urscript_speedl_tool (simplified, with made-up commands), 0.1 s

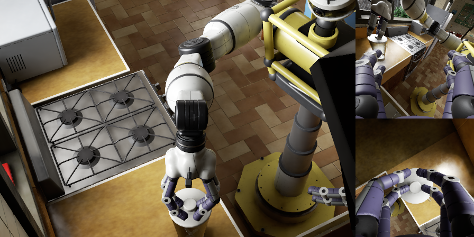R -4 1314 696, -3 94 -35, -100 -1 6, 14, tips 29 -23 231, 29 17 230, -29 33 232, -29 -31 232. L 425 1196 785, -79 29 55, 47 -28 83, 202, tips 29 117 235, 29 -117 234, -29 -117 234, -29 117 234. Camera 1584, -3 78 63, 100 3 0

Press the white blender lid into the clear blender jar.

right: speedl(in_tool([0.004, -0.002, -0.019, 0.00, 0.00, 0.00]), a=5)
right: rq_move(238)
right: set_thumb([0.000, 0.000, 0.000])
right: set_index([0.000, 0.000, 0.000])
right: set_middle([0.000, 0.000, 0.000])
right: set_ring([0.000, 0.000, 0.000])
left: speedl(in_tool([0.000, 0.000, 0.000, 0.00, 0.00, 0.00]), a=5)
left: rq_move(0)
left: set_thumb([0.000, 0.000, 0.000])
left: set_index([0.000, 0.000, 0.000])
left: set_middle([0.000, 0.000, 0.000])
left: set_ring([0.000, 0.000, 0.000])
